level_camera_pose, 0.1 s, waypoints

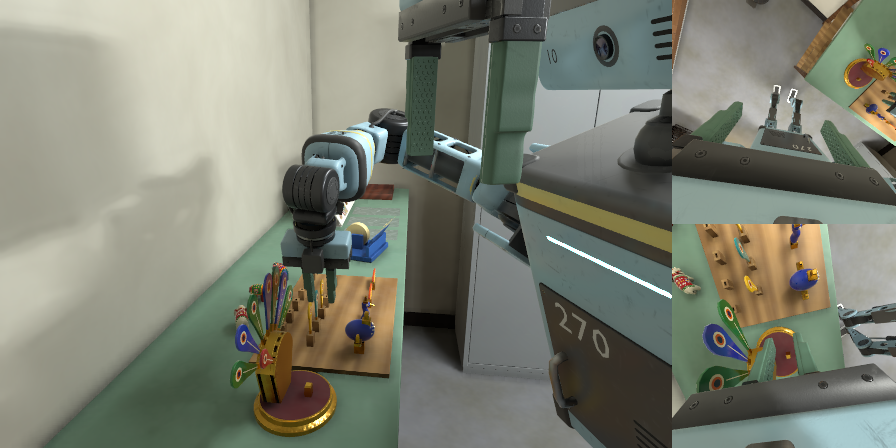R -29 345 727, 5 97 23, 99 -1 -17, 26. L 80 39 307, 0 100 0, -20 0 98, 110. Base. Camera 525, 0 28 96, 100 1 0
R493586432505597523599499483026 L520510327500600500480500598110 B500500500

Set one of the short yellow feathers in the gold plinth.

R492591443503599513599499483026 L520510326500600500480500598110 B500501500
